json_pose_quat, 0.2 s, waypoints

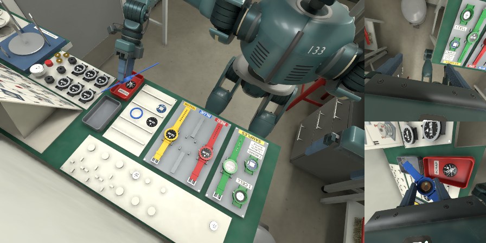R 363 -439 81, 59 9 -80, -79 -16 -60, 45. L 343 232 179, 0 0 -100, 0 -100 0, 110. Base. Camera 676 -68 622, -44 -17 -88, -51 85 9
{"right": {"position": [0.363, -0.439, 0.081], "rotation": [0.237, -0.731, 0.605, -0.209], "gripper": 0.045}, "left": {"position": [0.343, 0.232, 0.179], "rotation": [0.000, 1.000, 0.000, 0.000], "gripper": 0.110}, "base": [0.000, 0.000, 0.000]}

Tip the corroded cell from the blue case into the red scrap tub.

{"right": {"position": [0.363, -0.439, 0.078], "rotation": [0.266, -0.721, 0.609, -0.196], "gripper": 0.034}}
